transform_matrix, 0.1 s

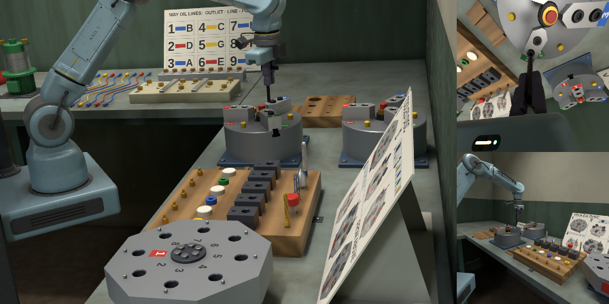R 580 -224 217, 0 1 -100, 85 53 1, 7. Base. Camera -163 -1643 622, 37 86 -35, 90 -42 -9
matrix: -0.526 0.851 -0.001 0.580 0.851 0.526 0.012 -0.224 0.011 0.005 -1.000 0.217; gripper: 0.007
base: 0.000 0.000 0.000

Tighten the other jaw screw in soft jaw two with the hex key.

matrix: -0.858 0.513 -0.006 0.580 0.513 0.858 0.006 -0.223 0.008 0.002 -1.000 0.217; gripper: 0.000
